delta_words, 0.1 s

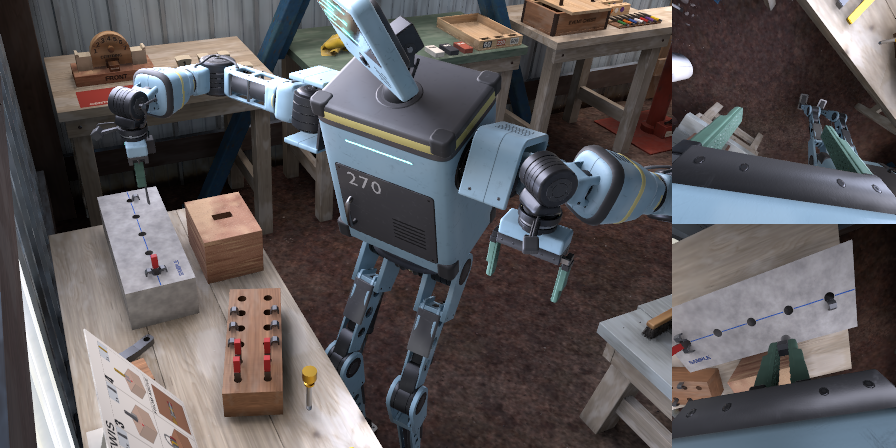R -464 870 1449, 1 100 -1, -34 1 94, 13. L 355 734 914, 0 100 0, -81 0 58, 110. Base. Camera 1095, 2 56 83, 100 -3 0

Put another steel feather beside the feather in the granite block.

R left 38 down 2 away 38 ccw 2 tipleft 1 close 13 L right 0 B500500500
